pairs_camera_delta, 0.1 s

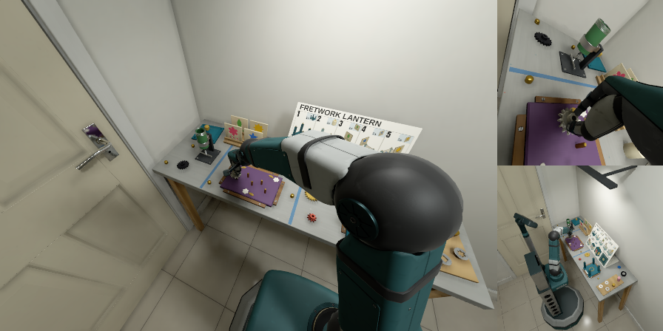R -51 23 720, 0 66 75, -43 -68 59, 5, tips 16 33 124, 16 60 126, 7 45 63. Base. Head 25 49. Camera 622, 0 -66 -75

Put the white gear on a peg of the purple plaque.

position x=+1 y=+4 z=+4 rotation rx=+0.0 ry=+0.1 rz=+0.5 grip=-5 thumb thumb_x=+1 thumb_y=+9 thumb_z=-2 index index_x=+1 index_y=-10 index_z=-3 middle middle_x=+0 middle_y=+0 middle_z=+0 | base forward=+0 left=+0 turn_left=+0.0
